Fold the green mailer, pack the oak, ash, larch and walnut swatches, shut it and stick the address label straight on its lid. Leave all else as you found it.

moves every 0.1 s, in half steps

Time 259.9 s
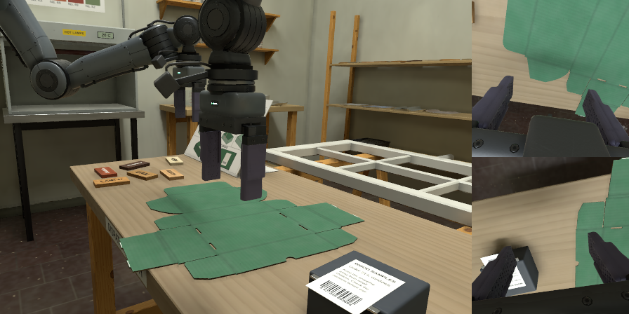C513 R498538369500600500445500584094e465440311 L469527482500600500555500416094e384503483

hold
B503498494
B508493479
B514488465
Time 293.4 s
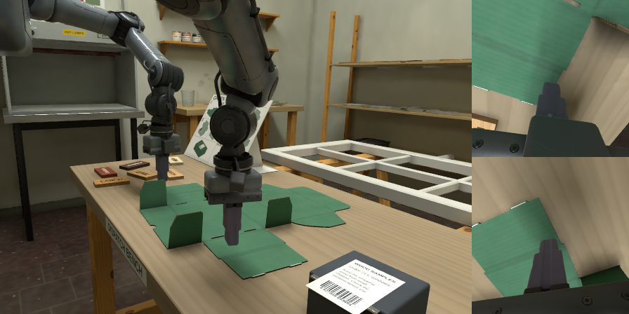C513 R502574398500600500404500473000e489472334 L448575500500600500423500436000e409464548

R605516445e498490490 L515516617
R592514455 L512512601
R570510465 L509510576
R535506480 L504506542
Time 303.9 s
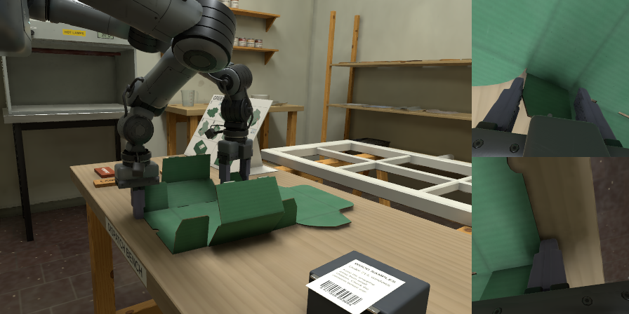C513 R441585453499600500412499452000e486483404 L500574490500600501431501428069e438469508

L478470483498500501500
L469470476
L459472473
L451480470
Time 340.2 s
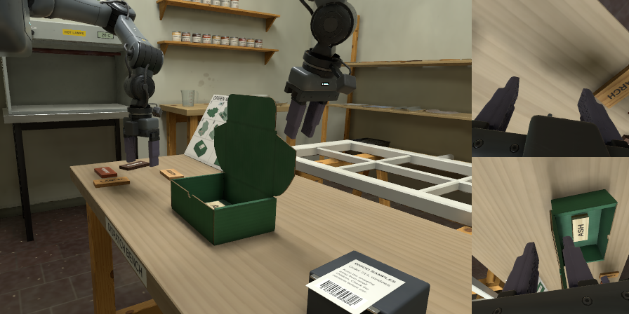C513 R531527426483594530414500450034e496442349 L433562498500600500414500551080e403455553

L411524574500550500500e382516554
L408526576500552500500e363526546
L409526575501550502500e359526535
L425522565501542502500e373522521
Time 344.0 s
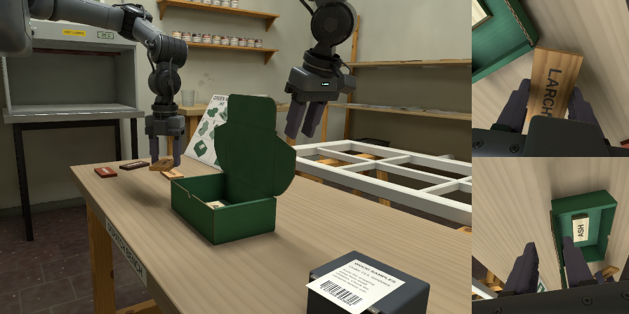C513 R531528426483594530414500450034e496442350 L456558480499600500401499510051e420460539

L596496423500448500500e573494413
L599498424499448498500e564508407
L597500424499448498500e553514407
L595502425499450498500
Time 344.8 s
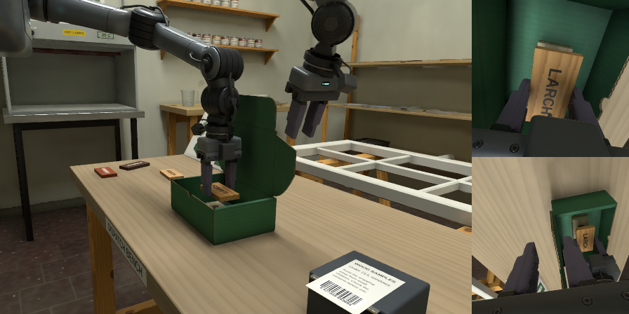C513 R531527425483594530414500450034e496442350 L490569451500600500414500448051e441469497

L501560504
L500540504
L501520502
L499510503500500500521
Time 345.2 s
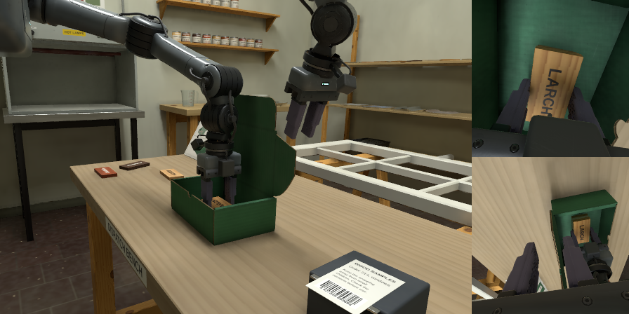C513 R531527426483594530414500449034e496442350 L490577452500600500414500449051e440475494

L499504503
hold
L500502500
L500502500
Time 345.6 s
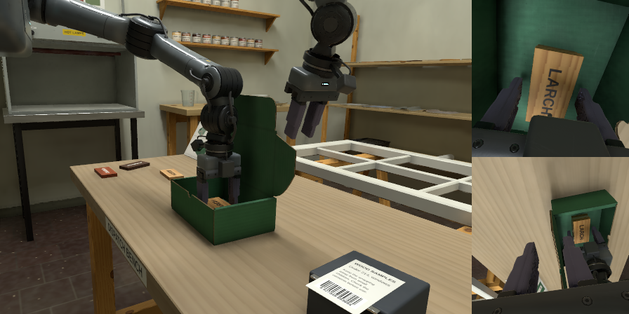C513 R531527426483594530414500450034e496442349 L490578452500600500414500449072e440475494

hold
hold
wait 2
L493468509
L486438523500500500508
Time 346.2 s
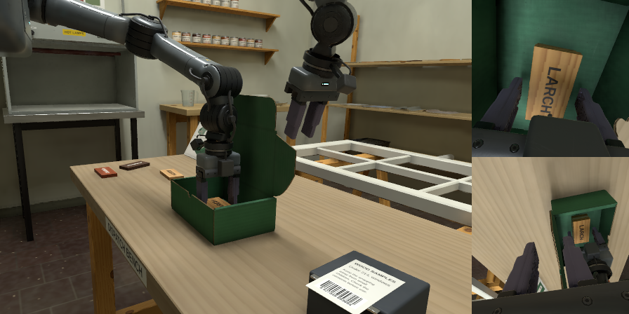C513 R531528425483594530414500450034e496442349 L490575453500600500414500449072e440474496

L471426551500506500500
L452428573500512500500e477444604
L438444592501516502500e466438608
L431466601499520503500e453454607
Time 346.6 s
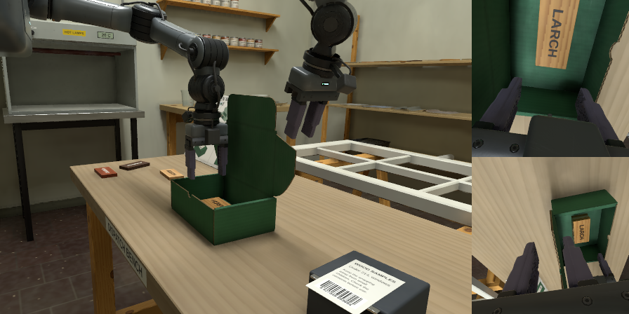C513 R531527426483594530414500450034e496442349 L480560468501600501411501455080e435462517

L428484604499530503500e437468607
L425496608501536502500e430476599
L426504605501538502500e423482591
L428508604498540501500
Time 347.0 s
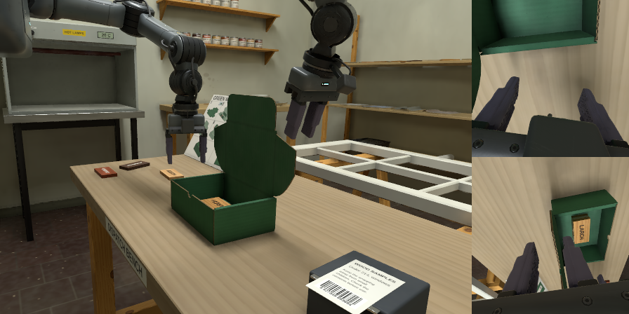C513 R531527426483594530414500450034e496442349 L464558491500600500402500479080e420457540

L428512606498536501500
L428514606501530502500
L430514606501528502500
L428516606500530500500
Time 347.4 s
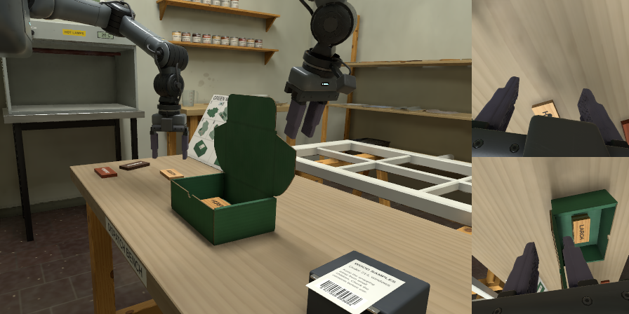C513 R531527426483594530414500450034e496442349 L451561512500600500400500502080e400455555

L428516606500530500500
L428514606500528500500
L433514607500528500500e407492527
L431516607502528499500e408496518
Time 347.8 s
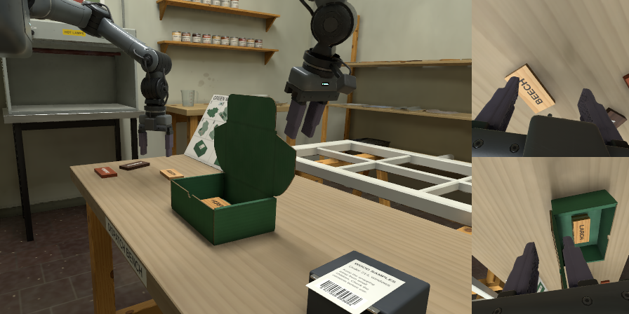C513 R531527426483594530414500450034e496442349 L433564538500600500404500526080e377454563

L430514606502528499500e406506512
L428514604500528500500e405516506
L430516606500528500500e421510502
L432516605500528500500
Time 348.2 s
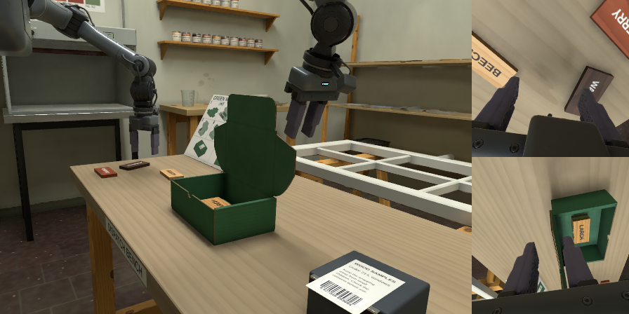C513 R531527426483594530414500450034e496442349 L417568562500600500411500546080e357456565

L445510589502524499500
L456508567502518499500
L476506536500510500500e477508496
hold
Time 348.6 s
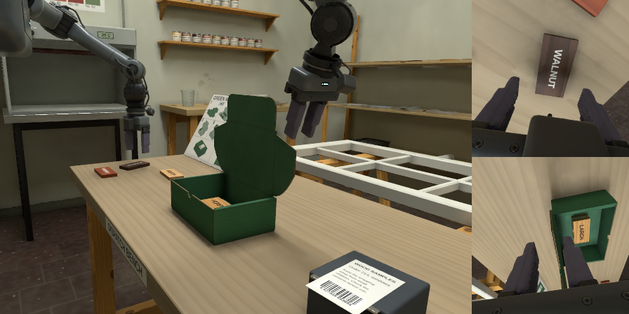C513 R531528426483594530414500450034e496442349 L408570577500600500419500558080e349457565

hold
hold
hold
hold
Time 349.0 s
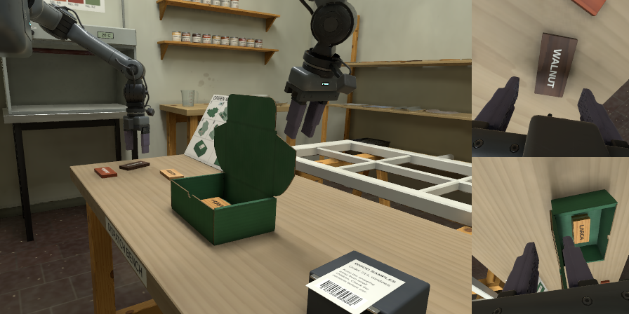C513 R531527426483594530414500450034e496442349 L408570577500600500419500558080e349457564

L496520495500502500494
L490540491
L489550489
L494552491
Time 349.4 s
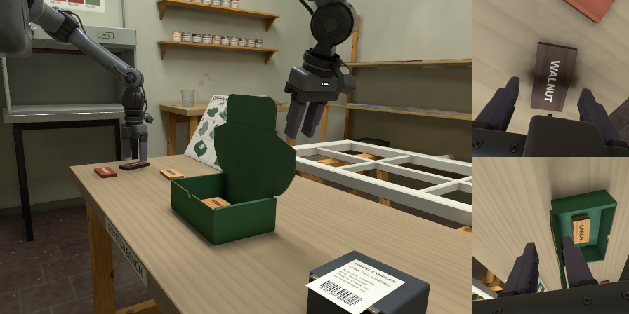C513 R531527426483594530414500450034e496442349 L406578575500600500419500559074e351459565

L499544496
L499530498500500500460
L498516501500500500460
L498506501500498500460
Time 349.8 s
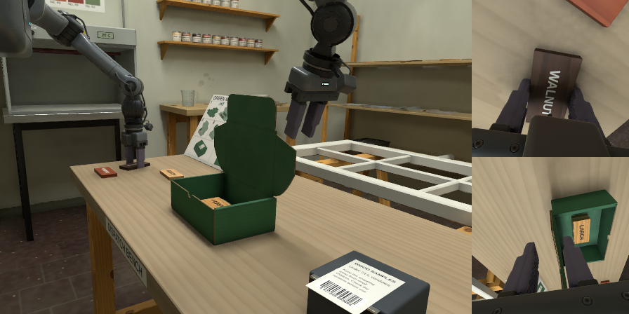C513 R531527426483594530414500450034e496442349 L406584575500600500419500559051e354462565

L501502502502500499490
L500502500502500499490
L500502500500500500490
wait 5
L500474500
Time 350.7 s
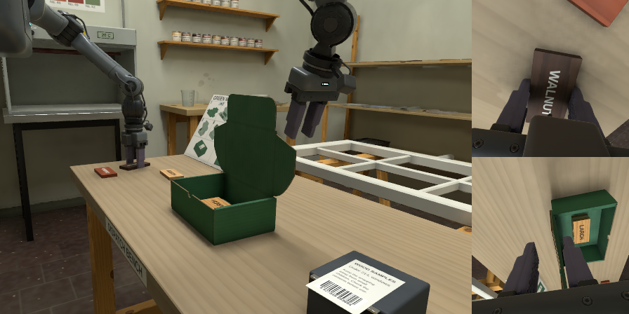C513 R531527426483594530414500450034e496442349 L406584575500600500419500558051e354462564

L503444497
L514422481500494500500
L529418460500488500500
L550440430500482500500e523482504
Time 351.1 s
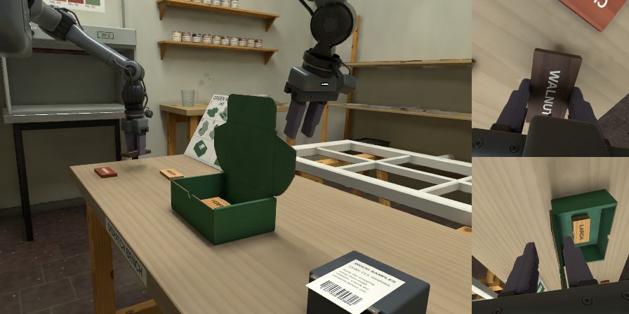C513 R531527426483594530414500449034e496442349 L409569571500600500416500555051e348458564

L566470407501474502500
L576484394500472500500
L575490392498472501500
L572490394498472501500
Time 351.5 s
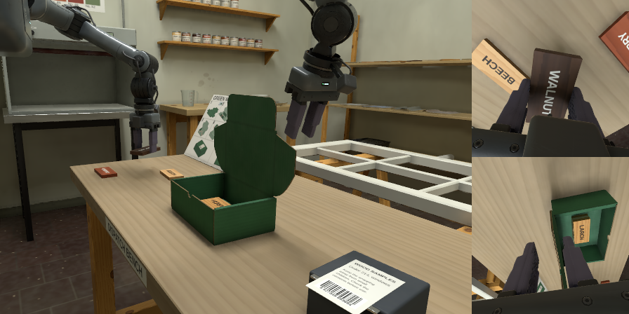C513 R531527426483594530414500450034e496442350 L424564549500600500407500537051e363458565

L572488396500470500500e601504488
L574488395500470500500
L574488395498472501500
L573490393498472501500
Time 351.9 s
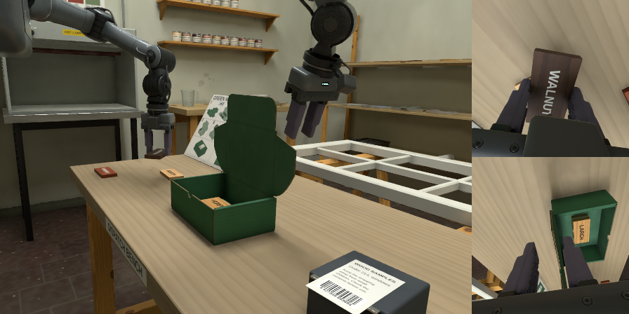C513 R531527426483594530414500450034e496442350 L440561525500600500401500515051e386459561

L574490395500470500500
L574490395500470500500e603508446
L574490395500472500500e601506436
L574490395499472498500e601496425
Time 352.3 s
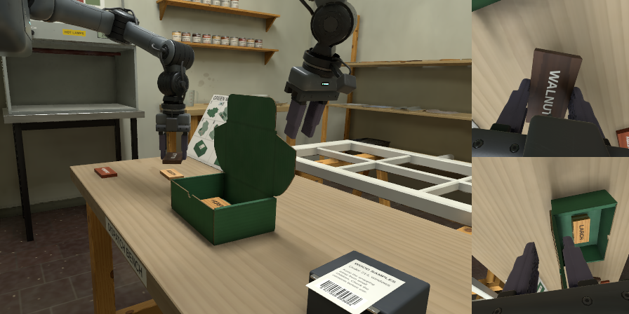C513 R531527426483594530414500450034e496442350 L457559502499600500400499493051e409462548

L572494394499470498500e595490419
L572496396500470500500e585500412
L572496394500472500500e581502401
L573496391499472498500e572492396
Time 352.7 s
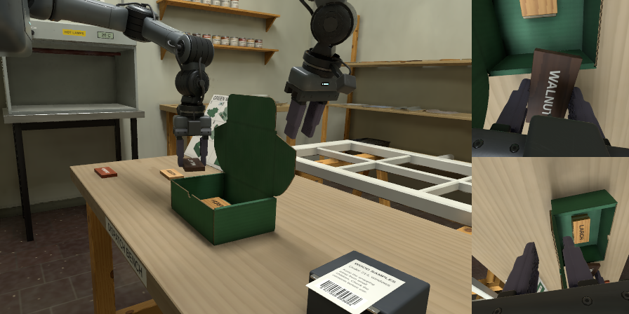C513 R531527426483594530414500449034e496442350 L473558478499600500404499471051e429461528

L573500393499472498500e565500388
L571512398500472500500
L562528406500474500500
L540550439499484498500
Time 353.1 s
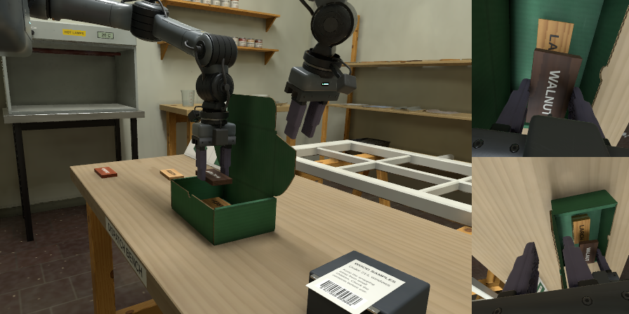C513 R531527426483594530414500450034e496442350 L488561455499600500413499451051e440464503

L518568475501494497500
L504562499
L499540503
L501520502
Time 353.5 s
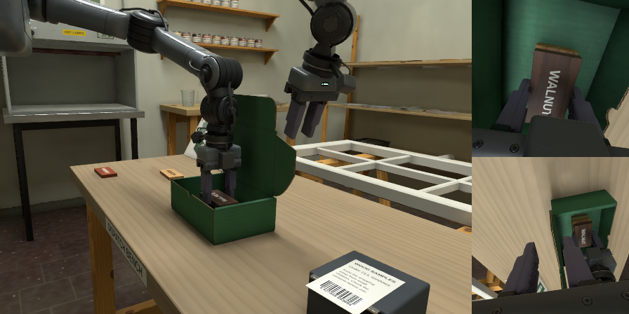C513 R531527426483594530414500449034e496442350 L490573452500600500414500449051e440472495

L501510502500500500521
hold
L498502501
hold
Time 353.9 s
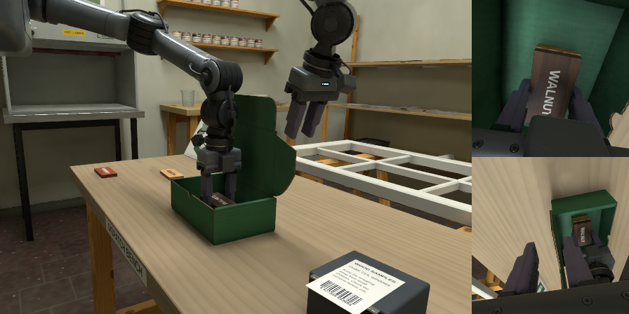C513 R531527426483594530414500450034e496442349 L490574452500600500414500449051e440473495

hold
L500502500
hold
hold
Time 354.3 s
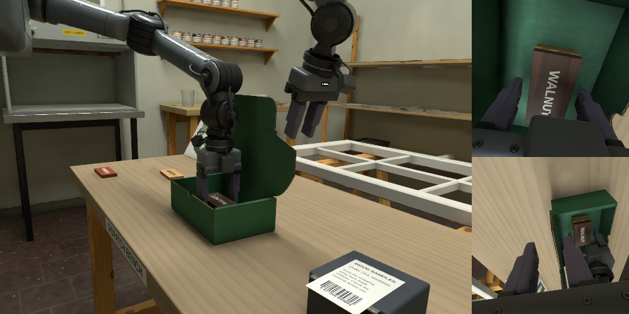C513 R531527426483594530414500450034e496442349 L490575452500600500414500449072e440473494

hold
R498504501 L493472514
R496506501 L483440528498500501462
R493510505 L476420546497500499500
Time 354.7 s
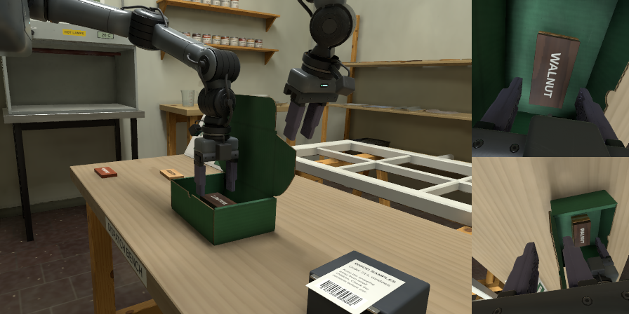C513 R531528426483594530414500449034e496442349 L488566456500600499414500449072e440469501

R493512505 L469410558494500496500e475440603
R494514502 L463412569489500494500e457430619
R495514504 L458418577484500493500
R495514504 L455422581484500491500
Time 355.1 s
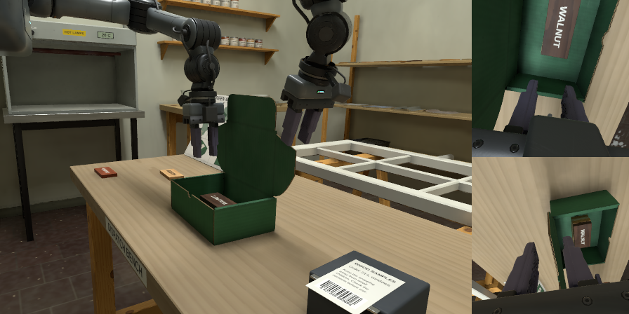C513 R529531427483594530414500449034e497443349 L480547472506599491414500449034e431456526

R495514504 L455424581484500491500
R497514503 L459424581482500492500
R498514505 L473426582482500492500
R498514505 L516442582484500491500e428476557
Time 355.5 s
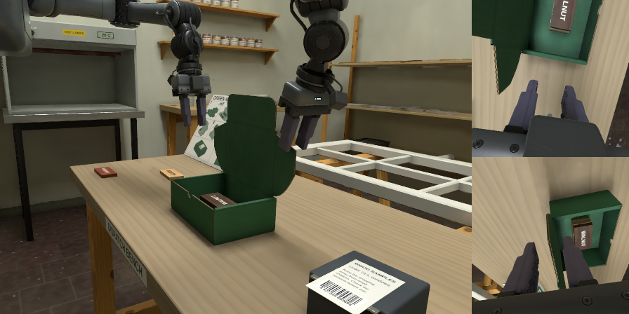C513 R529535428483594530414500449034e497445350 L473531490513597478414500449034e410450548

R498514505 L558464574484500491500e469484519
R499512503 L571504547489500494500
R499510503 L558540520494500496500
R498512501 L533554497
